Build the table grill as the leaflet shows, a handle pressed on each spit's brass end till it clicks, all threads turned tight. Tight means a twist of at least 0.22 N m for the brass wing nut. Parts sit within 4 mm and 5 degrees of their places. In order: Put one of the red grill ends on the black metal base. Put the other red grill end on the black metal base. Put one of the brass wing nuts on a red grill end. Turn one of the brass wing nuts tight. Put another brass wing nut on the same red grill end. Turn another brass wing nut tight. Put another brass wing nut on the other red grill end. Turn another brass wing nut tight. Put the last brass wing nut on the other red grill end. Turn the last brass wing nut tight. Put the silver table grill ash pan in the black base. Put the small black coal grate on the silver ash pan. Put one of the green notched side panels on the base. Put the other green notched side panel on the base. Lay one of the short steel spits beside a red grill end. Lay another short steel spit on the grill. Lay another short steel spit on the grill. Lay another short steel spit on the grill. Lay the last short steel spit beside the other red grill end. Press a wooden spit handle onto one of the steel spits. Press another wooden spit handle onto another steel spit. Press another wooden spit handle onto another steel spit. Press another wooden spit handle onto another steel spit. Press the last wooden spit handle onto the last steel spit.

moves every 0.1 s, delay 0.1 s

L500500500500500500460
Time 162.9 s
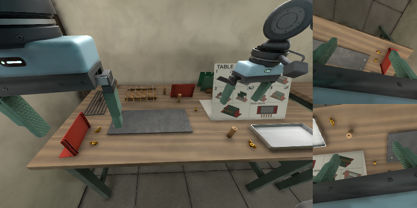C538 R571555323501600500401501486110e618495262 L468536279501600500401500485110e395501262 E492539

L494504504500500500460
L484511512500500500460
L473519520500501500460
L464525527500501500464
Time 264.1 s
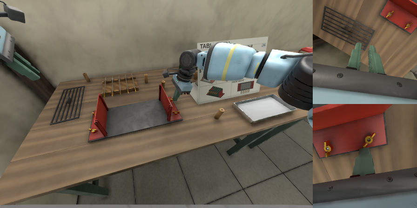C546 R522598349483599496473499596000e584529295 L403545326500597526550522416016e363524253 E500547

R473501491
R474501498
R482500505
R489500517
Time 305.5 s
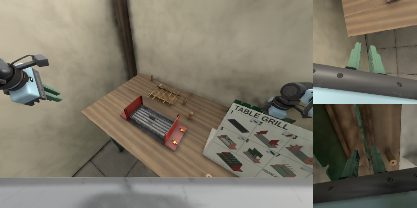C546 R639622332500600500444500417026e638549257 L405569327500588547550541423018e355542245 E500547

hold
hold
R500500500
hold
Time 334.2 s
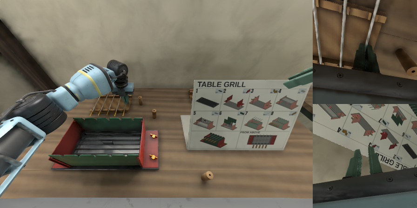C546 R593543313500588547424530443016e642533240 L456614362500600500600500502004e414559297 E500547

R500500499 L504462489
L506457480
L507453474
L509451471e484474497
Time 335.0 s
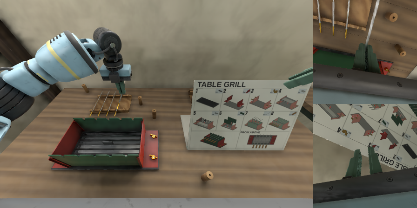C546 R593543313500588547424530443016e642532240 L462577341500600501600500501004e401536293 E500547

L516488446e487486492
L517499444
L517508445
L516515445
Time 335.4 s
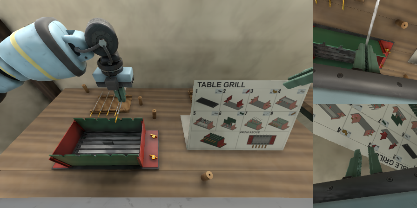C546 R593544313500588547424530443016e642532239 L468574318500600500600500501004e397534291 E500547

L515519450
L514521456
L511519466499501500500
L507513477
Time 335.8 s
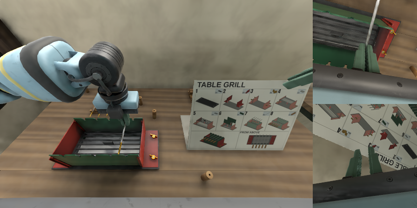C546 R593544313500588547424530443016e642532239 L474581298500600500600500501004e398537292 E500547

L504506488
hold
L500500500
hold
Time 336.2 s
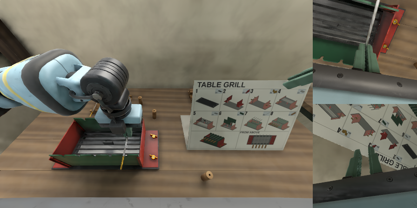C546 R593544313500588547424530443016e642532239 L476584293500600499600500500004e398538292 E500547

L500501500
L500508500
L499515499501499500500
L499517500e496505499
L499515500
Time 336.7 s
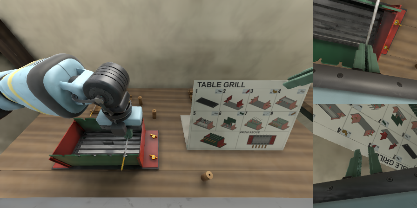C546 R593544313500588547424530443016e642532239 L475588293500600500600500501004e398540292 E500547

L500510500
L499506499499500500511
hold
hold
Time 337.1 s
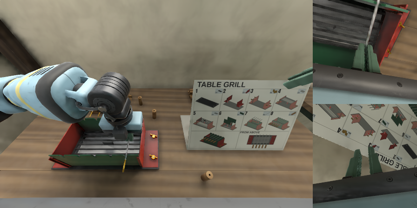C546 R593543313500588547424530443016e642532239 L475592293500600499600500500015e397541292 E500547

hold
hold
hold
L501486501
L499471503
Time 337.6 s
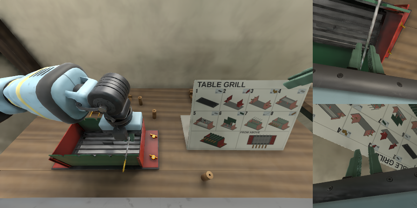C546 R593543313500588547424530443016e642532239 L475590293500600500600500501015e398540292 E500547

L490465512
L480467525500499500507
L474480541
L473494552
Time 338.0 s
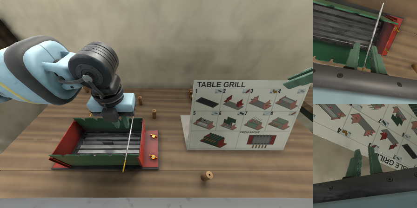C546 R593543313500588547424530443016e642532240 L468577304501600500600499501022e393535289 E500547

L474504557
L475509558
L476516556
L477523554e507507505
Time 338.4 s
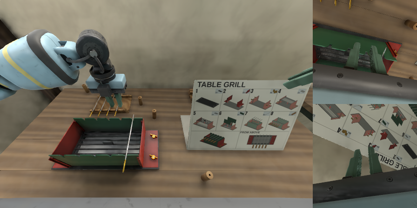C546 R593543313500588547424530443016e642532239 L457580328501600499600499501022e392538289 E500547

L478528553
L479530553
L481531550
L483529546
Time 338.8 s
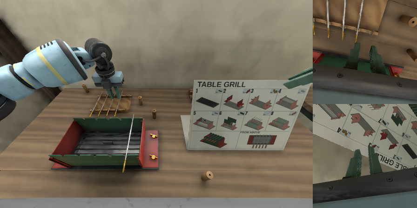C546 R593543313500588547424530443016e642532239 L449592351501600499600499501022e398542292 E500547

L487523536
L491516524
L496508513
L499503504
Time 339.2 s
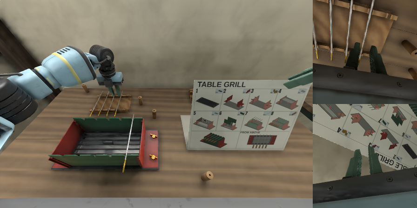C546 R593543313500588547424530443016e642532239 L444599362501600500600499501022e405545295 E500547

L501501500500499500500
hold
hold
hold
L500500500
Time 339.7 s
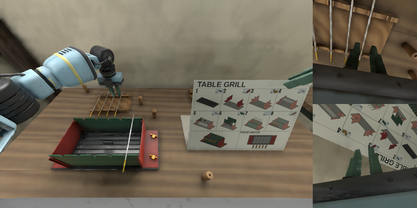C546 R593543313500588547424530443016e642532239 L444599362501600500600499502022e405545295 E500547

L500505500
L500514500
L500523501
L501528501
L500527500500501501500
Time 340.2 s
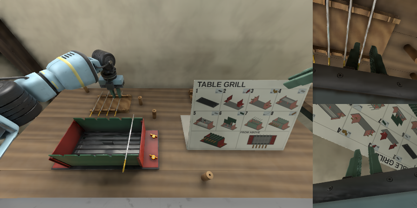C546 R593543313500588547424530443016e642532239 L444606363501600500600499502022e406550295 E500547

L500520500
L500513500
hold
L500501500
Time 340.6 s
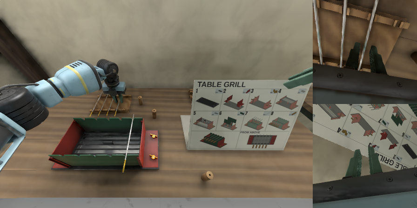C546 R593543313500588547424530443016e642532239 L444614363500600500600500501022e407553295 E500547

L500500500500500500478
hold
hold
hold
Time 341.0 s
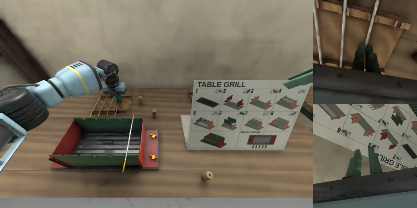C546 R593543313500588547424530443016e642532239 L444614363500600500600500501004e407553295 E500547

hold
hold
L501488500
L501474497
L503462489
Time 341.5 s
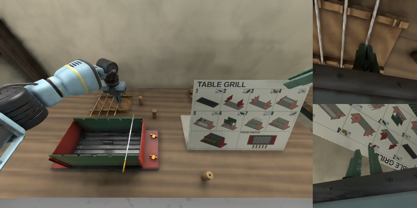C546 R593543313500588547424530443016e642532239 L445609362500600500600500501004e406550295 E500547

L505456479
L508452474
L508451471500500500500
L509452467
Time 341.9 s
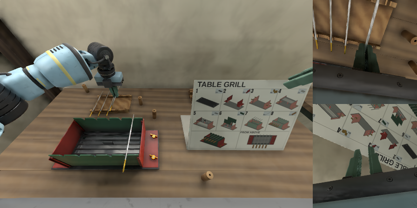C546 R593543313500588547424530443016e642532239 L448589352500600501600500501004e398541292 E500547

L510456463e483478489
L512465457500500499500
L514477450
L515489446
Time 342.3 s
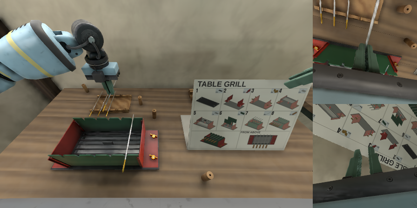C546 R593543313500588547424530443016e642532239 L452573333501600502600499501004e391534287 E500547

L516498444
L516508444
L516515445499501500500
L514519450e495504497
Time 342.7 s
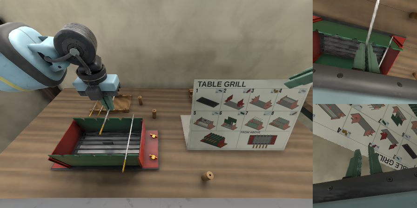C546 R593543313500588547424530443016e642532239 L459575309500600502600500501004e386535284 E500547

L513521455
L510518466
L507514477
L503507489
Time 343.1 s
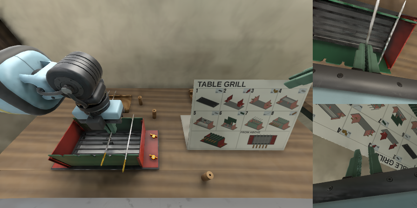C546 R593543313500588547424530443016e642532239 L463583294500600501600500500004e386537284 E500547

hold
hold
hold
L501507501499500500500
L501514502498500500500
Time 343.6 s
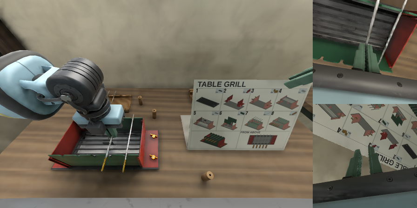C546 R593543313500588547424530443016e642532239 L463584293500600501600500500004e386538284 E500547

L500517501
L500514501
L500509500
L500505500500500500511
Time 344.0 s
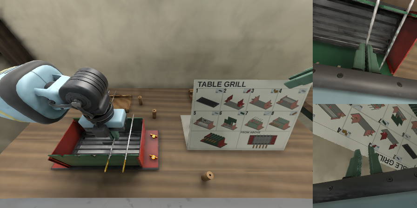C546 R593543313500588547424530443016e642532239 L463590293500600499600500500004e386542285 E500547

hold
hold
hold
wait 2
L500486500
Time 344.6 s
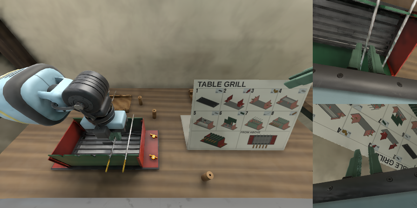C546 R593543313500588547424530443016e642532239 L463591293500600499600500500015e386542285 E500547

L499472503
L493465514
L486467527500500500507e494482494
L479479542
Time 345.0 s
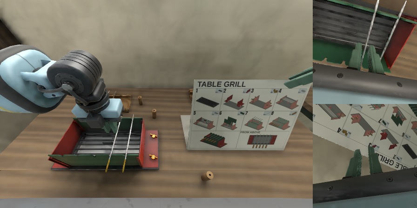C546 R593543313500588547424530443016e642532240 L460578300500600499600500500019e385536284 E500547

L476494553
L475505557
L475509557501499500500
L476516555
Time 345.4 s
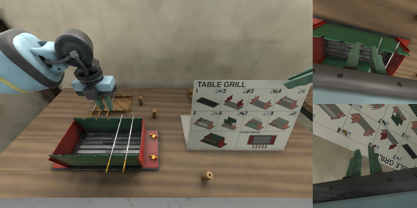C546 R593543313500588547424530443016e642532239 L450578323501600499600499501022e385537283 E500547

L477523553
L478529552
L479531551
L479531549e519508513
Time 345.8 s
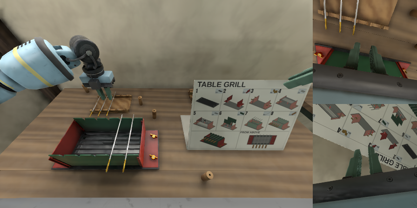C546 R593543313500588547424530443016e642532239 L440589346501600499600499501022e390542287 E500547

L481529544
L485522535
L491515524
L496508513
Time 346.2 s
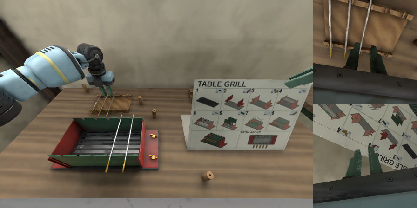C546 R593543313500588547424530443016e642532239 L434597361501600499600499501022e398544292 E500547

L499504504501500501500
hold
hold
L500509500
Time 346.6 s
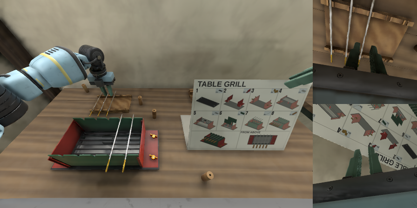C546 R593543313500588547424530443016e642532239 L434598362500600500600500501022e399545292 E500547

L500519500
L500527500500499500500
L500528501
L500525500
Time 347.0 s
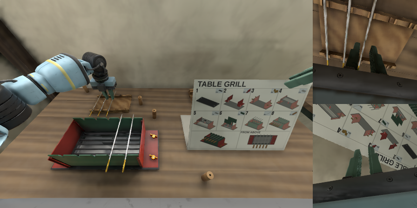C546 R593543313500588547424530443016e642532239 L433609362500600500600500502022e400550292 E500547

L501517500
L501509500
L500503500
hold
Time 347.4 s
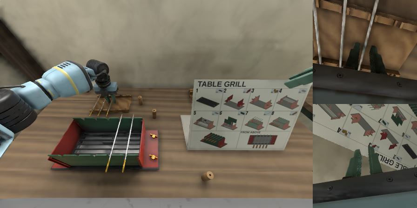C546 R593543313500588547424530443016e642532239 L434613362500600500600500502022e400552292 E500547

L500500500500500500478
hold
hold
hold
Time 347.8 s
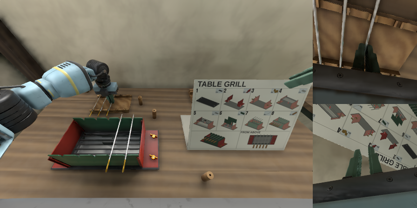C546 R593543313500588547424530443016e642532239 L434613362500600500600500502004e400552292 E500547

hold
hold
L500488500
L501474497
L503462489
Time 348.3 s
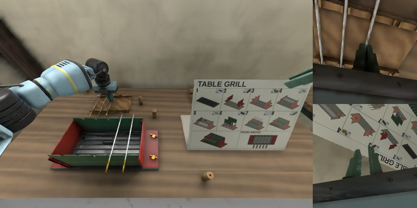C546 R593543313500588547424530443016e642532239 L434608362500600500600500502004e399549292 E500547

L505457480
L506452474
L507451470
L509452467
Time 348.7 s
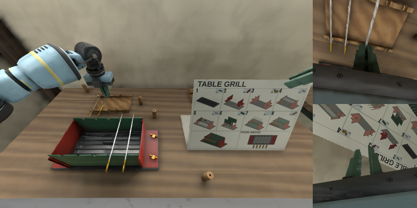C546 R593543313500588547424530443016e642532239 L436588351500600501600500502004e391541288 E500547

L510456464
L511466458500501500500e484483487
L513476451
L514488446
